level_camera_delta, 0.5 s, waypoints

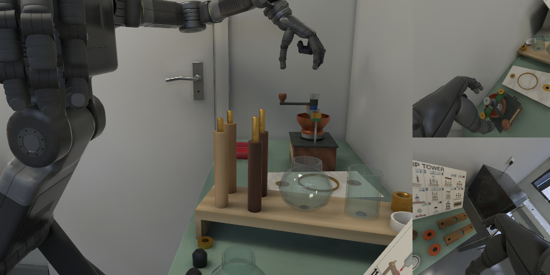R -111 28 279, 0 100 0, 36 0 -93, 96, tips 15 -12 123, 21 106 124, 4 106 125, -13 107 122, -28 104 102. L 259 70 1006, 0 100 -1, -88 1 48, 75, tips 15 -2 125, 24 -92 126, 6 -91 126, -10 -40 65, -21 -39 59. Base. Camera 377, -1 26 96, 100 3 0

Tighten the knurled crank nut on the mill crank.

R500500500500498500500 L504496500500489500484t500491500i500510500m500511500r500500500l500500500 B500500500
